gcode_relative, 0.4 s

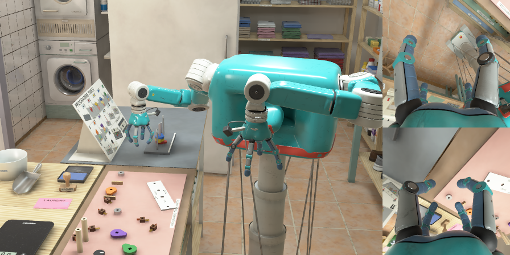R -20 -556 140, 0 -1 -100, 99 17 0, 57, tips 0 -35 123, 35 0 123, 0 35 123, -35 0 123. L 418 24 330, 0 0 -100, 0 -100 0, 126, tips 0 73 123, 73 0 123, 0 -73 123, -73 0 123. Base. Camera 1638 296 902, -87 -33 -35, -35 94 0

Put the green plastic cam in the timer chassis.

T1 G91 G1 X111.2 Y25.8 Z-7.6 A0.1 B0.3 C20.7 S57.2
